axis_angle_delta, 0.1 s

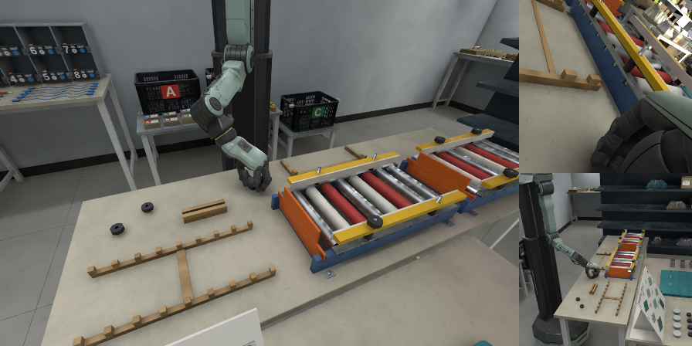R 436 65 21, 2 3 -100, 37 93 4, 26, tips 19 31 149, 31 74 151, 8 78 150, -14 48 79. Base. Camera 1017 82 487, -81 0 -59, -1 100 2

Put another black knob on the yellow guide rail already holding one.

position: 0.0 0.0 0.0; gripper: 1.0; thumb: 0.1 0.8 -0.1; index: 0.0 -0.1 -0.1; middle: 0.0 -0.4 -0.1; ring: 0.0 0.1 -0.1
base: 0.0 0.0 0.0
